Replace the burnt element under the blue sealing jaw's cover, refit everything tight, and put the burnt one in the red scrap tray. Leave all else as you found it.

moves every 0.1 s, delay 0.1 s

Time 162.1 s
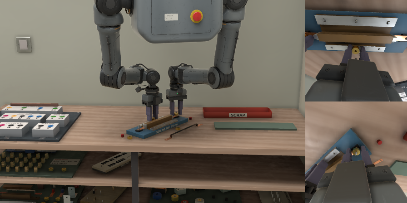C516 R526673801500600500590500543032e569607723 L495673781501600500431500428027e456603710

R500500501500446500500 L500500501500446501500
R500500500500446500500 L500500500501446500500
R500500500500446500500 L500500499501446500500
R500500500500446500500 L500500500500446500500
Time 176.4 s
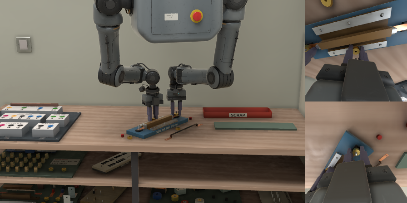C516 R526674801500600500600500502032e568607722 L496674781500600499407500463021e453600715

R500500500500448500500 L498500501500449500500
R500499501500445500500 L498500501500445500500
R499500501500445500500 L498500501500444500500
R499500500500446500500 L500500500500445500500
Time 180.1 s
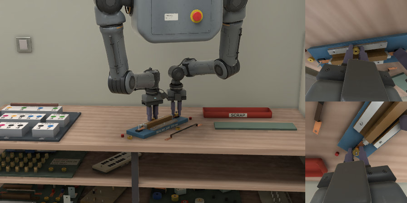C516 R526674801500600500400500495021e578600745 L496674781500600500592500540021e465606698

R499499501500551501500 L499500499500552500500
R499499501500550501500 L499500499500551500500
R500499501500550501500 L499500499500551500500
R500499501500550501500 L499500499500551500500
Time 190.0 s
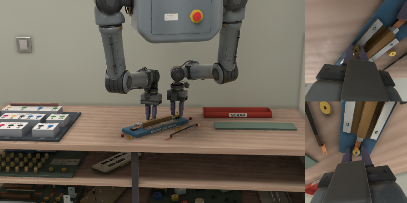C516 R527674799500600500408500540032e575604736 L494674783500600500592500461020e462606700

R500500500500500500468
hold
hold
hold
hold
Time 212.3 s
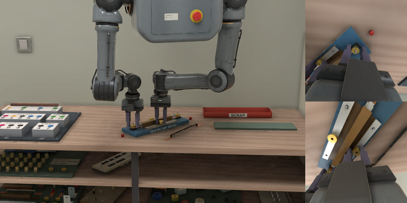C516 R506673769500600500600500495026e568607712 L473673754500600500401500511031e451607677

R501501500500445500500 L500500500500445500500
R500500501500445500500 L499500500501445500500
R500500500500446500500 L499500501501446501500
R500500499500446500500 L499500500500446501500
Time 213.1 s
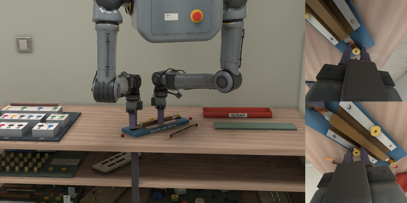C516 R506673769500600500496500600026e575608711 L473673754500600500498500400031e453607668

R500500500500446500500 L500500500500446500500
R500500500500446500500 L500500500500446501500
R500500500500446500500 L500500500500446501500
R500500500500446500500 L500500500500446500500
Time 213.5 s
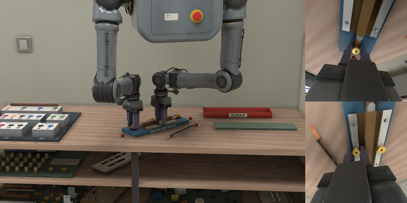C516 R506673769500600500423500564026e575608713 L473673754500600500573500431031e453606667

R499500500500446500500e496500505 L500500500500446500500
R500500500500446500500 L500500500500446500500
R500500499499446500500 L499500500500446500500
R500500500500446500500 L500500501500445500500
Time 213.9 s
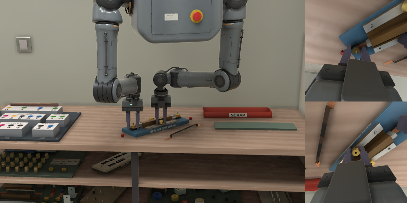C516 R506673768500600500401500487026e574608715 L473674754500600500600500507031e453607668

R500500501500445500500 L500500501500445500500
R500500500500445500500 L500499500500446500500
R499499500500449500474e495498515 L500500500500450501468e505502513
R500500500500467499500 L500500500500467501500
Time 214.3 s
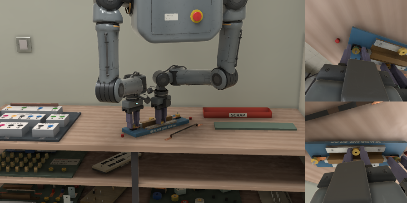C516 R506673769500600500442500418026e572607722 L473673754500600500563500578031e456607670

R501501500499487500500 L501500500500486500500
R500500499499497500500 L499500499499496500500
L500500500
hold
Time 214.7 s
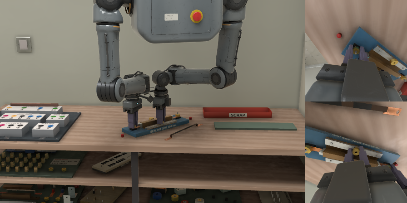C516 R506673769500600500461500408022e572607725 L473673754500600500544500590021e457607673

hold
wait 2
R500500499499523500500 L500500500500523500500
R500500499500547500500 L500500500500547500500
R500500499500555501500 L500500500500555500500
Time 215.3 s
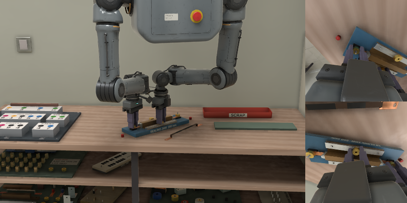C516 R506673769500600500441500420022e572607724 L473673754500600500564500576020e456607672

R500500499500556501500 L500500500500555500500
R499500499500556501500 L500500500500555500500
R499500499500556501500 L500500500500554500500
R499500499500556501500 L500500500500555500500
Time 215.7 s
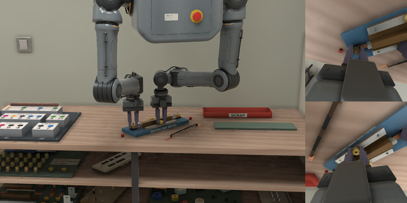C516 R506673769500600500401500489022e573608717 L473673754500600500600500503020e453607669

R499500499500556501500 L500500500500555500500
R499500499500556501500 L499500500500554500500
R499500499500556501500 L499500500500554500500
R498500499500556501500 L499500500500555500500
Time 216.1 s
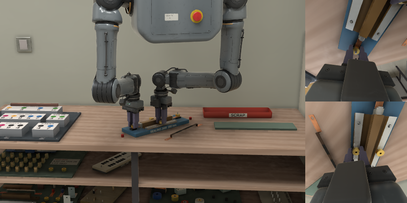C516 R506673769501600500425501567022e575608713 L473673754500600500570500428020e452607667

R498500499500556501500 L499500500500555500500
R498500500501556501500 L499500500500555500500
R498500500501556501500 L499500500500554500500
R498500500501556501500 L499500501500554500500
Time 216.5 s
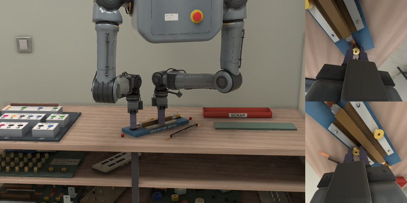C516 R506673769500600500499500600022e575608711 L473674754500600500493500400020e452607667

R498500500501556500500 L499500501500555500500
R498500500501557500500 L499500501500555500500
R498500500501557500500 L499500501500555500500
R498500501501556500500e489499503 L499500501500555500500
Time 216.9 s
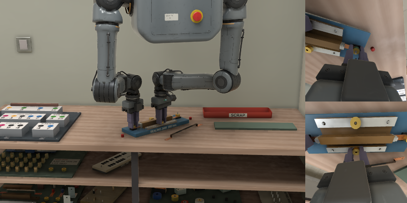C516 R506673768500600499574500567022e573608711 L473674754500600500421500438020e452607671

R499500501501556500510 L499500501500555500511e497501511
R499500501501556500505 L499500501500554500500
R499500501500548500500 L499500501500547500500
R499500501500510500500 L500500501500509500500
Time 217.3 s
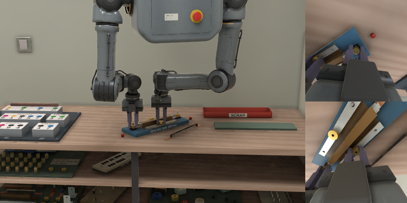C516 R506673768500600500600500492022e569608711 L473674754500600500401500515020e451607676

R499500501501469499500 L500500501500467500500
R501501500501450499500 L501500500500448500500
R501501499500446500500 L501500500500445500500
R500500499499445500500 L500500500500445500500
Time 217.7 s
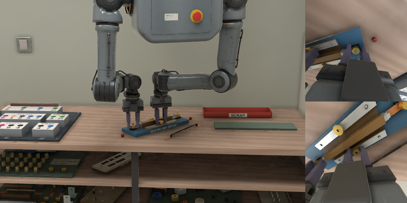C516 R506674769501600500593499536027e570608712 L473674754500600500405500470031e452607674

R500499500500446500500 L499500500500445501500
R500500500500446500500 L500500500500446501500
R500500500500446500500 L500500500500446500500
R500500500500446500500 L500500500501446500500
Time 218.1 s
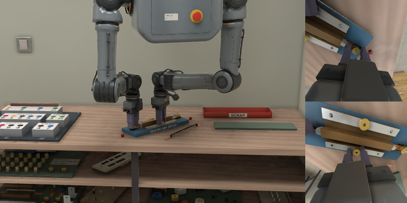C516 R506674769501600500537499593027e574608711 L473674754500600499458500409031e453607670

R500500500500446500500 L500500500501446500500
R499500500499445500500 L499500501500446500500
R499500500499446500500 L500500501500446500500
R500500500500446500500 L500500500500445500500
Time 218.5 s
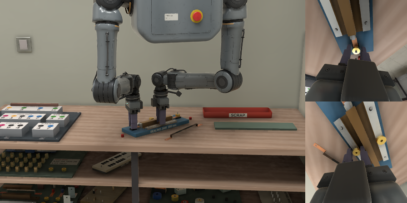C516 R506673769500600500456500590027e575608712 L473674754501600500538500408031e453607667

R500500500500446500500 L500500499500446500500
R500500500500446500500 L500500500500446500500
R499500500500446501500 L499500501500446500500
R500500500499446500500e496500505 L500500500499446500500
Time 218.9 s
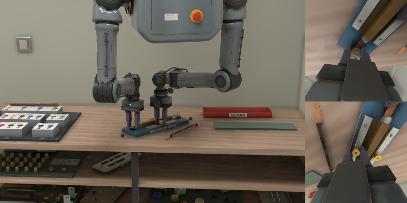C516 R506673769500600501404500529027e575608714 L473674754500600501594500466031e453606667

R500500500499445500500 L500500500499445500500
R500500500500445500500 L500500500500445501500
R500500501500446500500 L500500501500446501500
R500500500500446500500 L500500500500446500500e507502511
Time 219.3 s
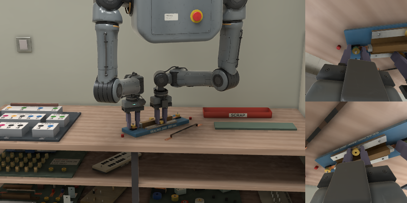C516 R506674769500600500415500448027e573607718 L473674754500600500588500547031e454607669

R500500500500450500473 L500500500500450500469
R501500500500467500500 L501500500500467500500
R500500500499486500500 L499500500500486500500
L499500499500496500500
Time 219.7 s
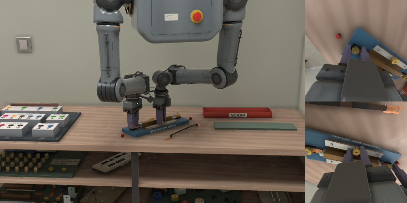C516 R506673769500600500460500408026e572607725 L473674754500600500546500589031e457607673

R500500499500500500500
hold
hold
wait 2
R499500499500523500500 L500500500500524500500
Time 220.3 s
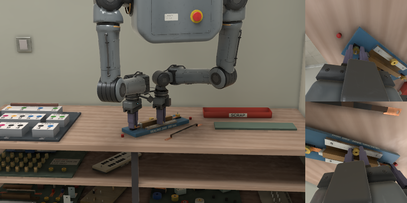C516 R506673769500600500461500408021e572606726 L473674754500600500544500590021e457607673

R499500499500547500500 L500500500500547500500
R499500499500555500500 L500500500500554500500
R499500499500556500500 L500500500500555500500
R499500499500556500500 L500500500500555500500
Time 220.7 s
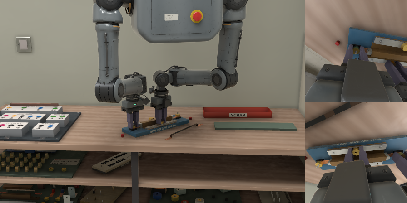C516 R506674769500600500413500450021e573607718 L473674754500600500590500544021e454607669

R499500499500556500500 L500500500500555500500
R499500499500556500500 L500500500500555500500
R499500499500556500500 L500500500500555500500
R499500499500556500500 L500500500500555500500
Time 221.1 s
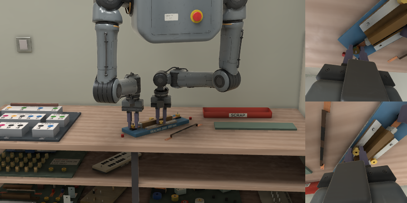C516 R506674769500600500402500521021e574608715 L473674754500600500596500472021e453607667

R499500499500557500500 L500500500500555500500
R499500499500557500500 L499500500500555500500
R499500500500556500500 L499500500500554500500
R499500500500556500500 L499500500500554500500
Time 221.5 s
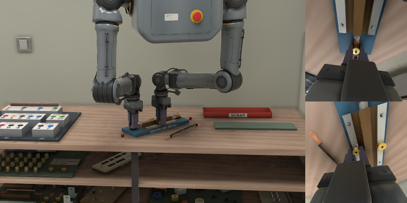C516 R506674769500600500450500587021e575608712 L473674754500600500544500410021e453607667

R499500500500556500500 L499500500500555500500
R499500500500556501500 L499500500500555500500
R499500500500556501500 L499500501500555500500
R499500500500556500500 L499500501500555500500
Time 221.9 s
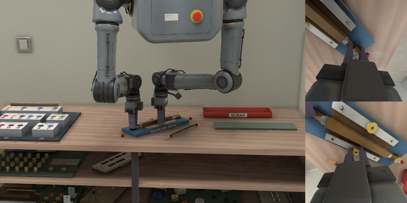C516 R506674769500600500531500595021e575608711 L473674754500600500463500407021e452607669

R499500500500555500500e490499501 L499500501500555500500
R499500500500555500500 L499500501500554500500e498500509
R499500500500556500510 L499500501500554500510
R499500500500556500505 L500500501500555500500
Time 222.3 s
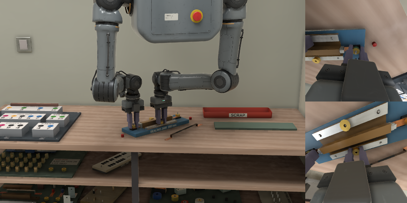C516 R506674769500600500591500541021e571608711 L473674754500600500406500466021e451607673

R499500500500548500500 L500500501500547500500
R499500500500509500500 L500500501500508500500
R500500502501468500500 L500500501500467500500
R501500501500449500500 L501500500500449500500
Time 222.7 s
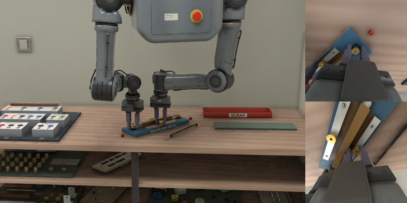C516 R505674768500600500599500488027e568607712 L473674754500600500402500519031e450607677

R501500499500446500500 L500500500500446500500
R500500500500445500500 L500500501500445500500
R500500500500445500500 L500500500500445500500
R500500500500446500500 L501500500501446500500
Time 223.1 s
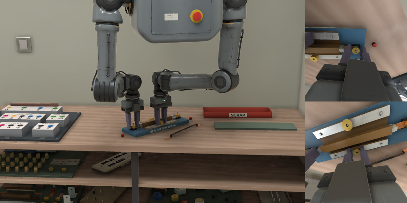C516 R506674769501600500571499571026e573608711 L473674754500600499425500434031e453607671

R500500500500446500500 L500500500501446501500
R500500500500446500500 L499500500500446500500
R500500500500446500500 L500500500500446500500
R500500499499446500500 L500500500500446500500
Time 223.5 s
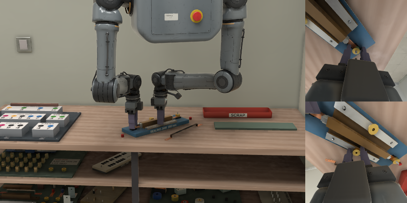C516 R506674769500600501496499600026e575608712 L473674754501600500498500400031e453607668

R500500500499446500500 L499500500500445500500
R499500500500446501500 L500500500500445500500
R500500500500445500500 L501500500500446500500
R500500500500446500500 L500500500500446501500
